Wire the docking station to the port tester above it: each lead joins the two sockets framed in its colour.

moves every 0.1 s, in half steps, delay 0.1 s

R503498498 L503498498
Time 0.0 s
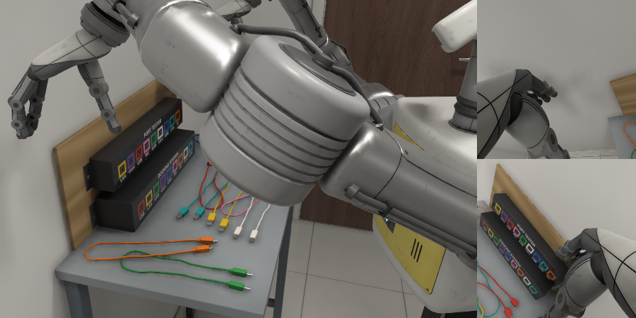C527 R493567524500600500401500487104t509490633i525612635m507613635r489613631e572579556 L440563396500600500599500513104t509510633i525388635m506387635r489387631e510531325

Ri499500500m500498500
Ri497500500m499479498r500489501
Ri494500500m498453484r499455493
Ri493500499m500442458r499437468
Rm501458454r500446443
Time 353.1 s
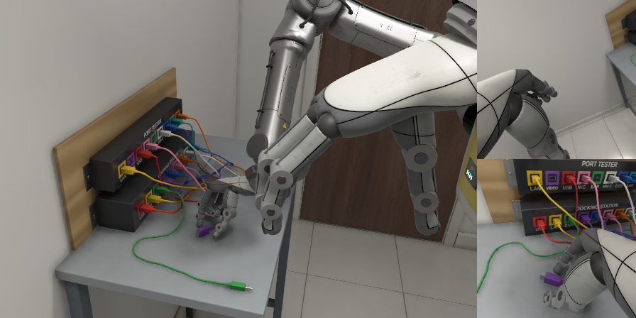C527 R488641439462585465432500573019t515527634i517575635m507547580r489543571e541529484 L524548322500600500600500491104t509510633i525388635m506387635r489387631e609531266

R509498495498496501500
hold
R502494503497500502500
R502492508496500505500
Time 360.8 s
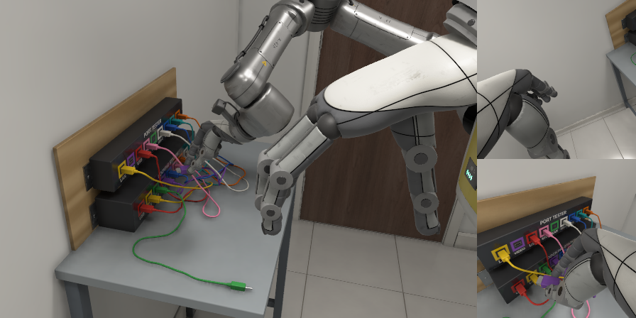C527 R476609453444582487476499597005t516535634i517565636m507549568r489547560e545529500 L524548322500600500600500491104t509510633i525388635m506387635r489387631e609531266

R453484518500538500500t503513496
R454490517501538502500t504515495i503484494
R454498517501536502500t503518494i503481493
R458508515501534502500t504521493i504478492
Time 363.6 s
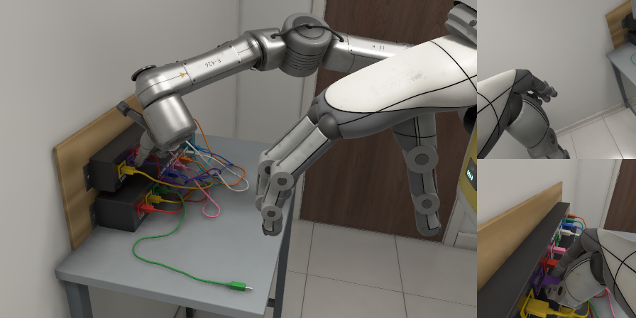C527 R450611461447582521527493596005t516536634i517565636m507549568r489547560e536547473 L524548322500600500600500491104t509510633i525388635m506387635r489387631e609531266

Rt504526490
Ri499470485
Ri502471486
Ri504472487
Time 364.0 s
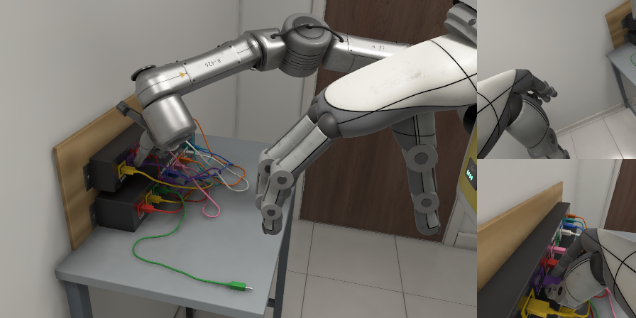C527 R449611461447582521527493596004t516536634i517565636m507549568r489547560e536547472 L524548322500600500600500491104t509510633i525388635m506387635r489387631e609531266

hold
R500500504
hold
Rt506531486i504468484
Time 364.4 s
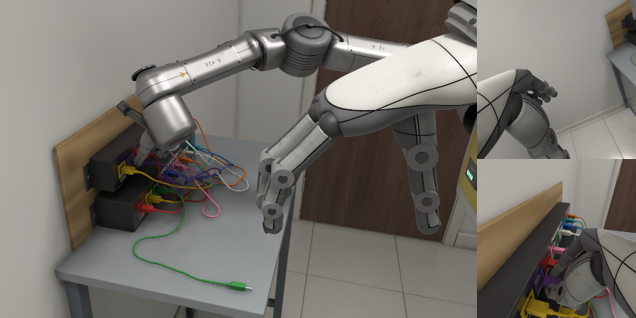C527 R450611461447582521527493596004t516536634i519565636m507549568r489547560e536547473 L524548322500600500600500491104t509510633i525388635m506387635r489387631e609531266

R499502505492500502500t508538481i506461478
R500502507489500504500t508539480i507460477
R500502507497500502500i508461478
R498502504508500498500t508539480
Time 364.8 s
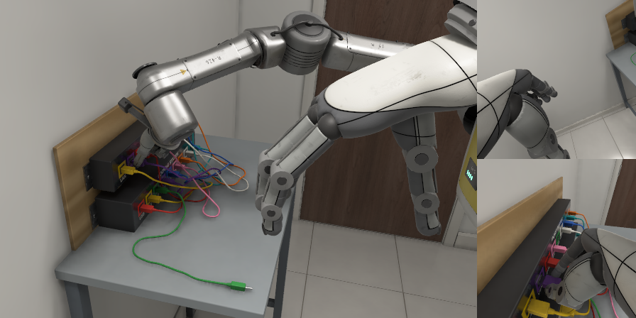C527 R449611461445582517527498596004t516536634i517565635m507549568r489547560e536546475 L524548322500600500600500491104t509510633i525388635m506387635r489387631e609531266

R498502504502500499500
R497502506492500502500
hold
R498502508502500499500
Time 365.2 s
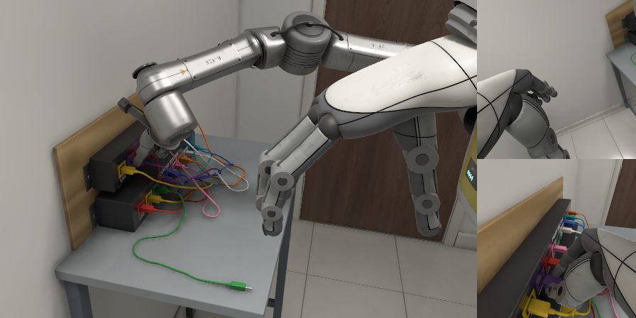C527 R449611461445582517527499596004t516537634i517565636m507549568r489547560e536547475 L524548321500600500600500491104t509510633i525388635m506387635r489387631e609531266

hold
hold
hold
hold
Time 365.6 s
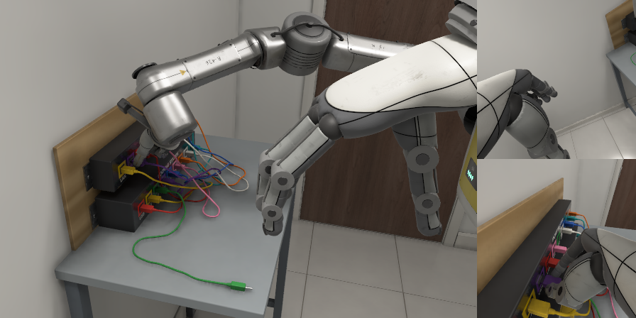C527 R449611461446582518527497596004t516537634i517565636m507549568r489547560e536547474 L524548321500600500600500491104t509510633i525388635m506387635r489387631e609531266

R500504507497500502500
R500506507495500503500
R500506507502500499500
R498504508510502497500
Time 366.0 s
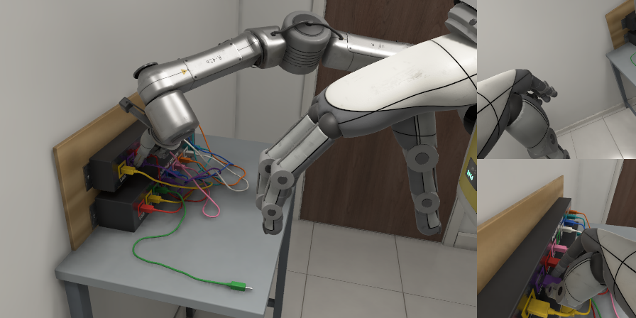C527 R449611461445582516527499596004t516537634i517565635m507549568r489547560e536546476 L524548322500600500600500491104t509510633i525388635m506387635r489387631e608531266

R499502510500502500500
R500500512490502503500
R499498510498500501500
R497498506512500498500
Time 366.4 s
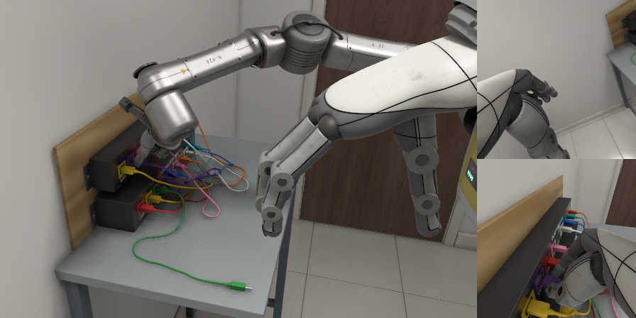C527 R449611461445582516527499596004t516537634i517565635m507549568r489547560e536546476 L524548321500600500600500491104t509510633i525388635m506387635r489387631e609531266

R499500505506500499500
R497502506492502502500
R498502508492502502500
R498502508500502500500
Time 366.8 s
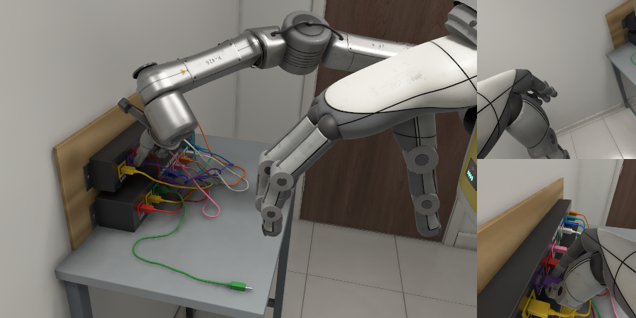C527 R449611461446582517527498596004t516537634i517565635m507549568r489547560e536546475 L524548321500600500600500491104t509510633i525388635m506387635r489387631e608531266

hold
hold
hold
Rt507538481i509460477
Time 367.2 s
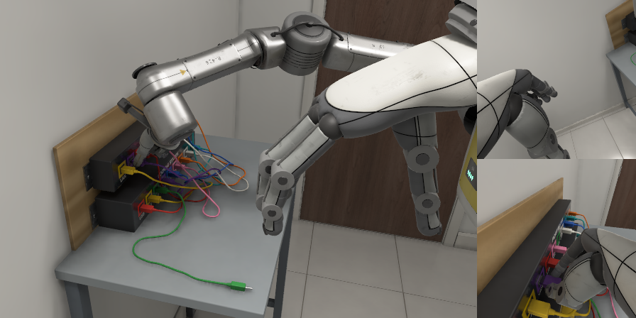C527 R449611461446582518527497596004t516537634i517565635m507549568r489547560e536547474 L524548321500600500600500491104t509510633i525388635m506387635r489387631e609531266

hold
R498502504
R497502502
R497502502498500501500
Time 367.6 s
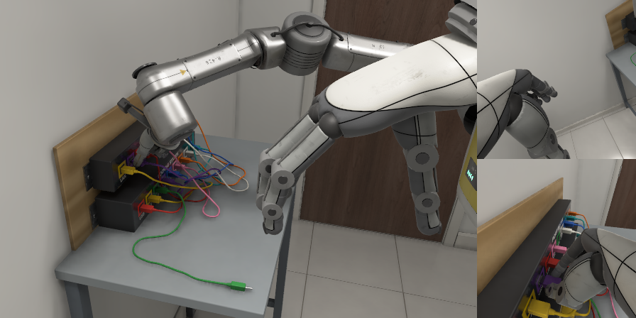C527 R449611461446582518527497596004t516537634i517565635m507549568r489547560e536547474 L524548322500600500600500491104t509510633i525388635m506387635r489387631e608531266

R497502502497500502500
R496502505502500499500
R496500505506500499500
R495500503503500501500
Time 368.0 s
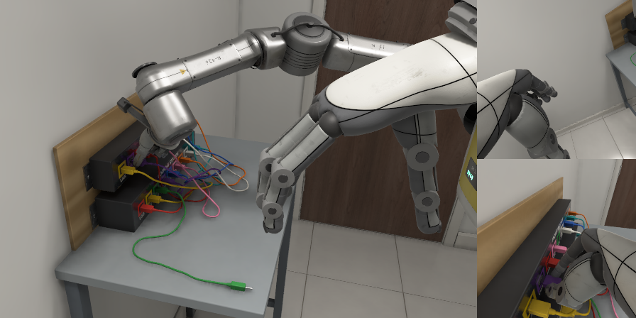C527 R449611461446582518527496596004t516537634i517565635m507549568r489547560e536547474 L524548322500600500600500491104t509510633i525388635m506387635r489387631e608531266

R497500502495500503500
R498502504498500501500
R497502506504500500500
hold
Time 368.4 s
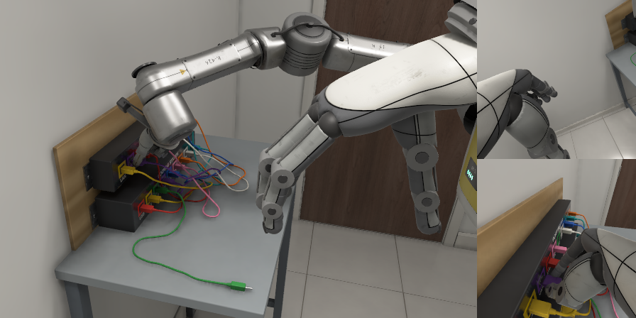C527 R449611461446582519527496596004t516537634i517565635m507549568r489547560e536547474 L524548322500600500600500491104t509510633i525388635m506387635r489387631e608531266

R498502504498500501500
hold
hold
hold
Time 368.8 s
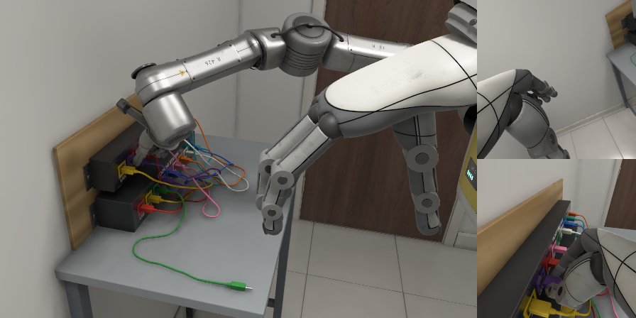C527 R449611461446582519528496596004t516537634i517565635m507549568r489547560e536547473 L524548322500600500600500491104t509510633i525388635m506387635r489387631e609531266

hold
R502500503
R508500502
hold
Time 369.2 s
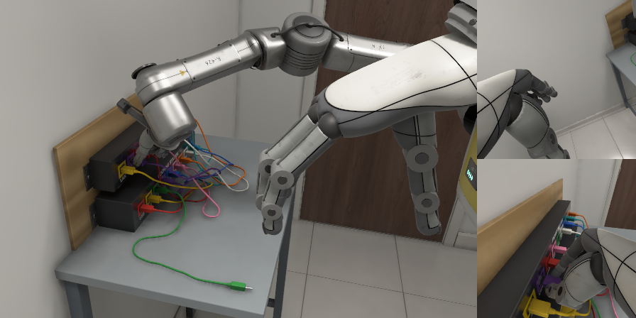C527 R449611461446582519527496596004t516537634i517565635m507549568r489547560e536547474 L524548322500600500600500491104t509510633i525388635m506387635r489387631e609531266

R505498501
Rt506535483i508462479
R504498502t506532486i507465482
Rt505524491i505472488m500501499r500500499
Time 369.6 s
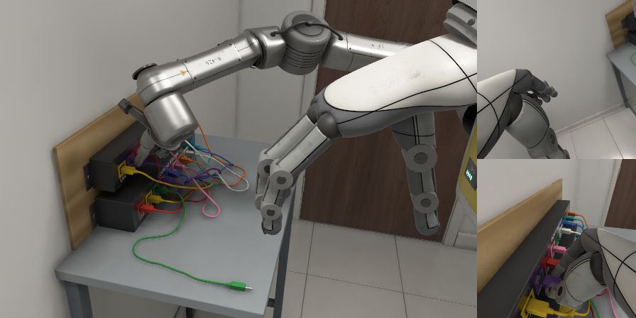C527 R450611461446582519527496596004t516537634i517565635m507549568r489547560e536546474 L524548322500600500600500491104t509510633i525388635m506387635r489387631e609531266

R504498502500498500500t504517495i503479492
R505500504500490504500t504517494i503479492
R505500504502484508500t504518494m500499500
R504500507502488508500t505519494i504480492
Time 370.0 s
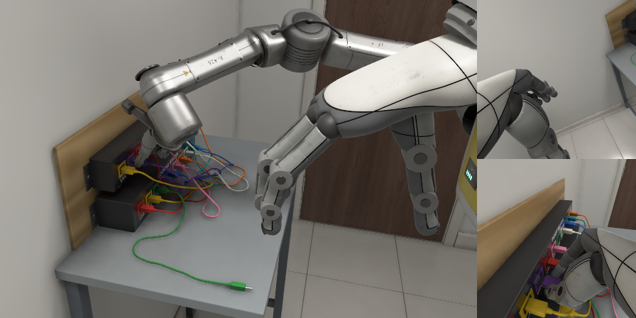C527 R450611461444581517523496597006t516535634i517565635m507550567r489547559e536545476 L524548322500600500600500491104t509510633i525388635m506387635r489387631e609531266

Rt505523492i505476490m500499501r500500501
R499500503498500501500t504519494i503480492
R497498502496500500500t505520493i499477490
R494498501500500500500t506524491i494472486
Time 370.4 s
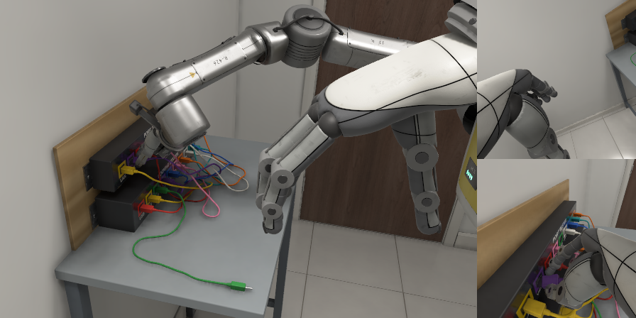C527 R450611461441579515520497598004t516536634i524564636m507548568r489547560e537544479 L524548322500600500600500491104t509510633i525388635m506387635r489387631e609531266

R495500503506500499500t507529488i502470485
R495502503t508533486i502466482
R494502506500500500500t509537482i506464480
Rt509541479i509462478
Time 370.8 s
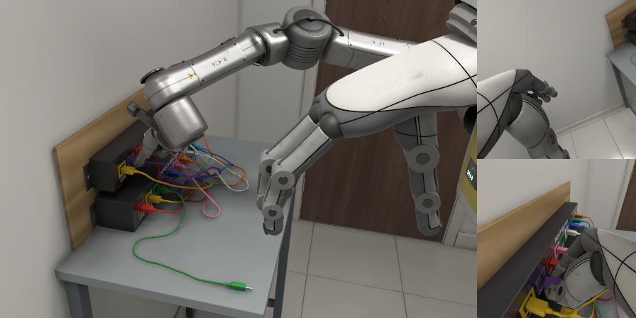C527 R449611461441579516519494598005t516535634i517564635m507548568r489547560e536544477 L524548321500600500600500491104t509510633i525388635m506387635r489387631e609531266

R495502507498502501500
R497502506498502501500t509540480
hold
hold
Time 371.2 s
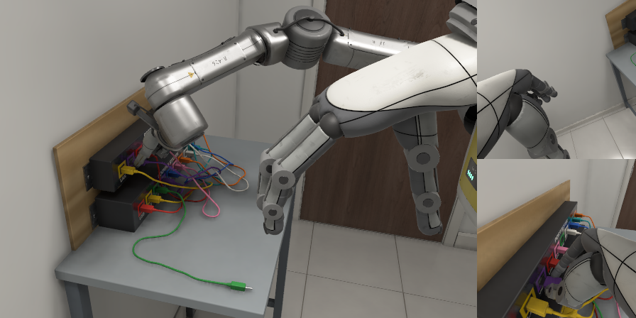C527 R449611461441579515520496598004t516536634i517564635m507548568r489547560e536544478 L524548322500600500600500491104t509510633i525388635m506387635r489387631e609531266

R507500505
R518500503
R517498502500500500500t508537482i508463480
Rt508529487i506470486m500501499r500500499
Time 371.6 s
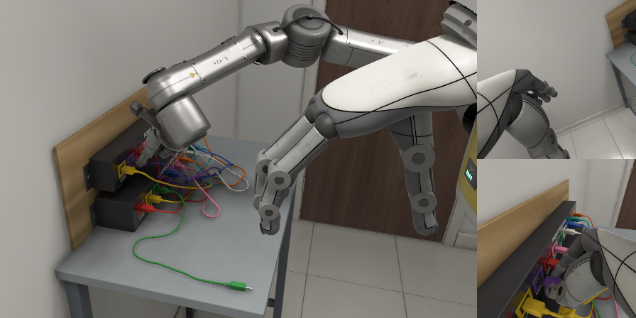C527 R451611461441579515520496598004t516536634i517564635m507548568r489547560e537543479 L523548322500600500600500491104t509510633i525388635m506387635r489387631e608531266

Rt507522492i504478491m500501498
Rt506518494i503481493m500501499
Rt506519494
Rt506519494m500499501
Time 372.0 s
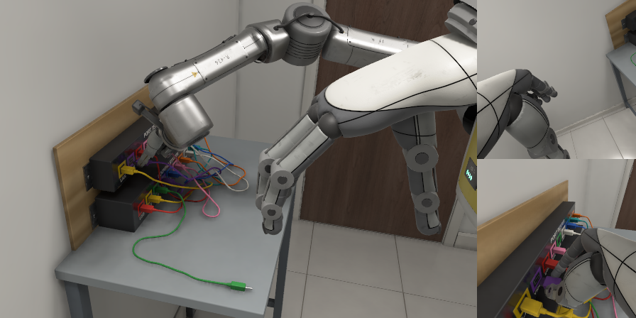C527 R451610461441579515520496598006t516535634i517565635m507549566r489547559e537543480 L524548322500600500600500491104t509510633i525388635m506387635r489387631e609531266

R502500503499502503500t507519494r500500501
R501500502497506506500t507519494
R501500502496508509500t507519494
R499498503494510510500t507519494
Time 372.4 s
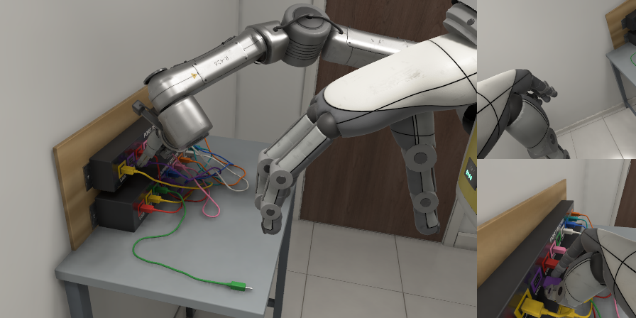C527 R451611461439578516522498597005t516535634i517565635m507548567r489547560e537543479 L524548322500600500600500491104t509510633i525388635m506387635r489387631e609531266

R499498503495508507500t507519494
Rt507519494
Rt507519494
Rt507519494
Rt507519494
Rt507519494
R502498503t507519494
R500498504t507519494
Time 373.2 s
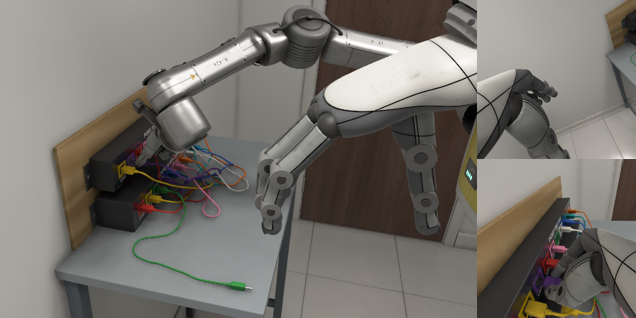C527 R450611461437576516526501596005t516535634i517565635m507548567r489547560e537544479 L524548322500600500600500491104t509510633i525388635m506387635r489387631e609531266

R500498504t507519494
R499498503t507519494
R499498503t507519494
R499498503t507519494
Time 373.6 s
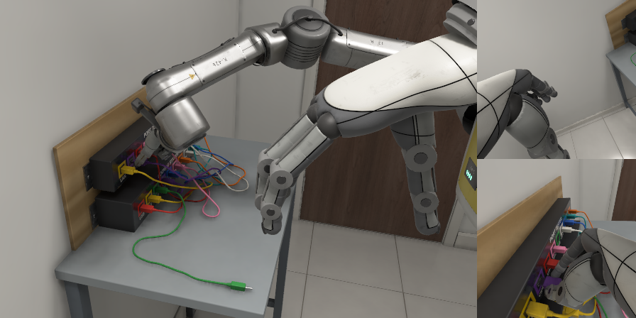C527 R450611461437576516526501596005t516535634i517565635m507548567r489547560e537544479 L524548322500600500600500491104t509510633i525388635m506387635r489387631e609531266

Rt507519494
Rt507520494
Rt507520494
Rt507520494
R500498504498500501500t507522492i504479491
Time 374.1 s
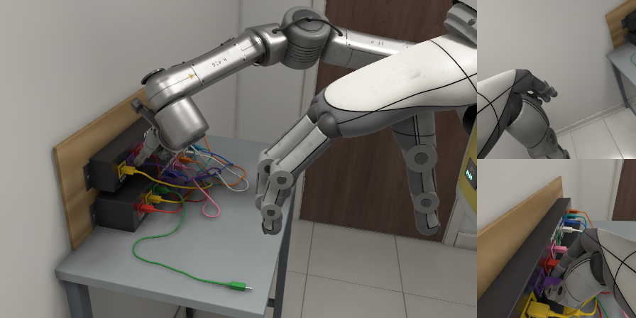C527 R450611461437576516526501597005t516535634i517565635m507548567r489547560e536544479 L524548322500600500600500491104t509510633i525388635m506387635r489387631e609531266

R500498504497500502500t507519493i503481493
R499500505498500501500t507522492i504479492
R497500502506500499500t507526490i504475489
Rt508530488i506471487
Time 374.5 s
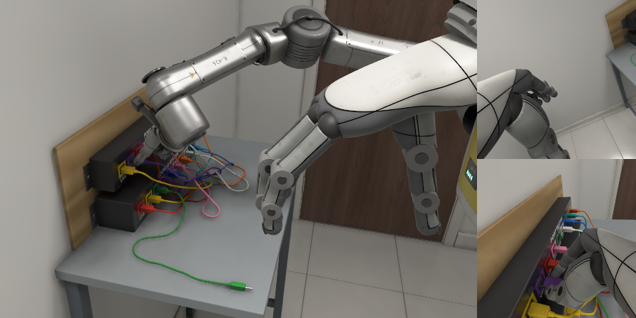C527 R449611462436576515526502596005t516535634i517564635m507548567r489547560e537544479 L524548322500600500600500491104t509510633i525388635m506387635r489387631e609531266

R495500503500500500500t508533486i503466483
Rt508536483i502462478
R496502505498500501500t510540480i508461478
Rt509540480
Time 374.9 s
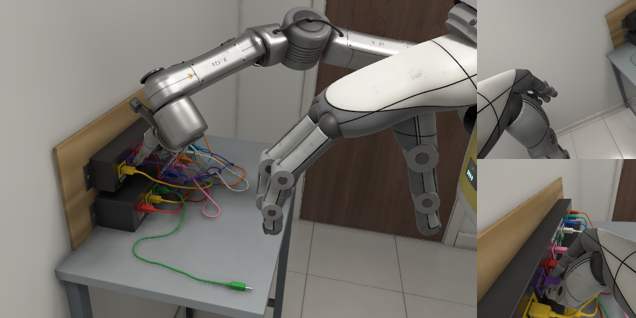C527 R449610462437576517526500596004t516536634i517564635m507548567r489547560e536545478 L524548322500600500600500491104t509510633i525388635m506387635r489387631e609531266

Rt510540480
Rt510539480
R499502505498500501500
R499504505497500502500
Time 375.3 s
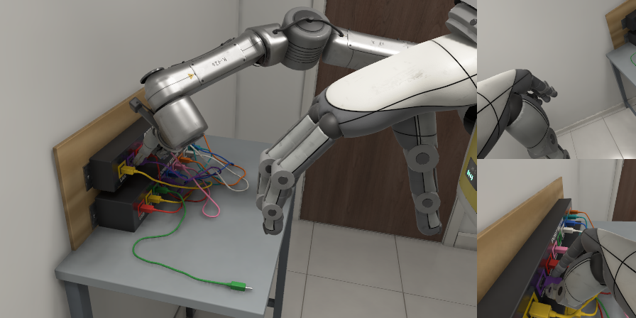C527 R449610461437576517526501596004t516536634i517564635m507548567r489547560e536545478 L524548322500600500600500491104t509510633i525388635m506387635r489387631e609531266

hold
R498504504504500500500
hold
R498504504498500501500
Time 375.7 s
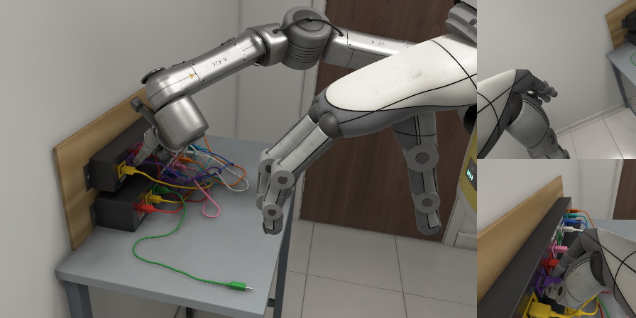C527 R449611461436575516526501597004t516536634i517564635m507548567r489547560e536545478 L524548322500600500600500491104t509510633i525388635m506387635r489387631e609531266

R497504506494500501500
R497504506497500499500
R496502505502500499500
hold
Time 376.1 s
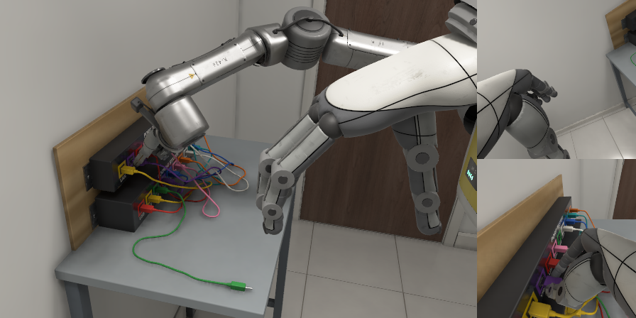C527 R449611461436576515526502597004t516536634i517564635m507548567r489547560e536545479 L524548322500600500600500491104t509510633i525388635m506387635r489387631e609531266

hold
hold
R494504506498500501500
R491506508497500502500
R489506509502500499500
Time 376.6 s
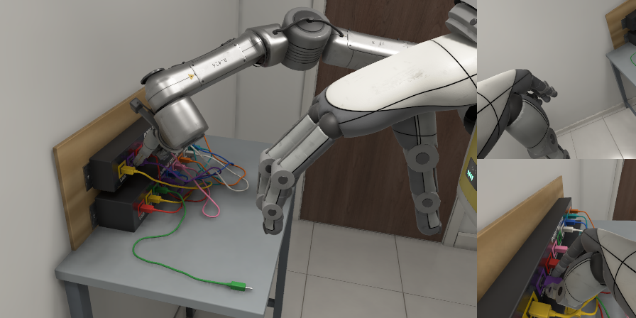C527 R449611461436576516526501597004t516537634i517565635m507548567r489547560e536545478 L524548322500600500600500491104t509510633i525388635m506387635r489387631e608531266

R486506508506500499500
R483506507
R483506507498500501500t505539480
R485506511t505539480
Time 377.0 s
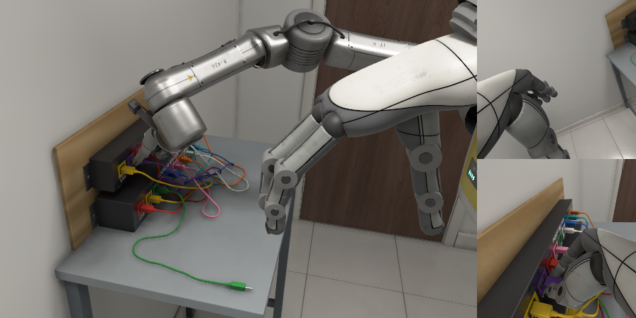C527 R448611461437576518526499597004t516537634i517565635m507548567r489547560e536546476 L524548321500600500600500491104t509510633i525388635m506387635r489387631e608531266

R485506511t505539480
R484506509t505539480
R484506509t505539480
R484508509t505539480
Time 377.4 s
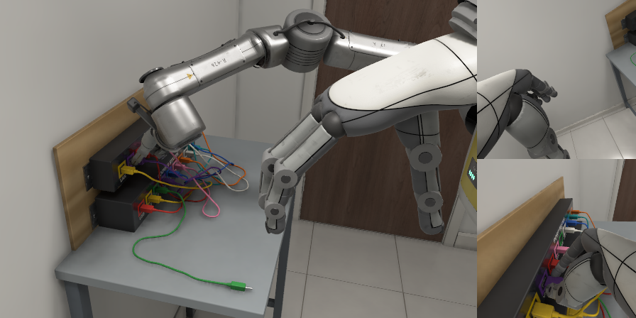C527 R448610462437576517526500597004t516537634i517565635m507548567r489547560e536546477 L524548322500600500600500491104t509510633i525388635m506387635r489387631e608531266

R484508509t505539480
Rt505539480
Rt505539480
Rt505539480
